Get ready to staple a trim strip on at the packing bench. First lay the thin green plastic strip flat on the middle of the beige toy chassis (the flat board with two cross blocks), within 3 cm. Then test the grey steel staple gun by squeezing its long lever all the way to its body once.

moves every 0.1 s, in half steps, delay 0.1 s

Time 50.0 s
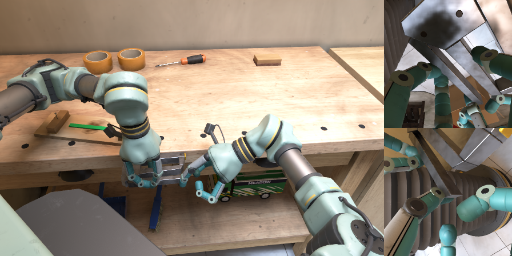C539 R498635358418556487556583505010t500500647i517509609m483510608e558598299 L476632360511599499501501600029t500537645i503485647m494486650e412591399

R494498521 L495500513
R493498525 L497500516
hold
Rt500499501
hold
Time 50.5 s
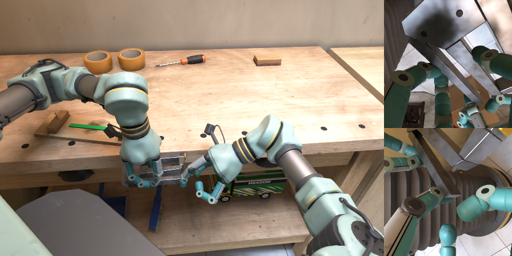C539 R498635358418556487556583505010t500500646i517509609m483510608e558598298 L476632359511599499501501600029t500538645i503485647m494486650e412591399

hold
Rt500499501
R494498528 L496498518
hold
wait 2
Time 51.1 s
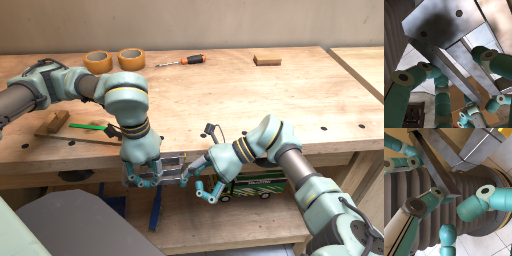C539 R498635358418556487556583506010t500500647i517509609m483510608e557598299 L476632360510599499501501600029t500538645i503485647m494486650e412591399

R494498528 L496500518
R494498530 L495500520
hold
Rt500499500
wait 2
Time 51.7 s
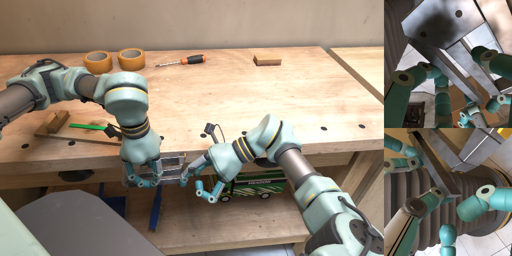C539 R498635359418556487556583505010t500500646i517509609m483510608e557598299 L476632360511599499501501600029t500537645i503485647m494486650e412591399

Rt500499501 L497498520
R494498530 L496498522
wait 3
R494500530
L496500522
hold
R494500530
